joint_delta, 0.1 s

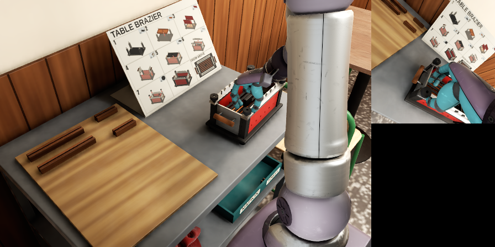R joints 32 22 -26 113 65 46 -107, 395 -278 133, 0 0 -100, 100 9 0, 31, tips 10 23 124, 24 69 125, 6 69 125, -10 41 61, -21 39 55. Torso joints 681. Base. Camera -30 397 738, 53 -54 -65, -71 -70 0

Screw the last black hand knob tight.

R485457505559503474490498t505502500i500499500m500500500r500500502l500500502 B500500500
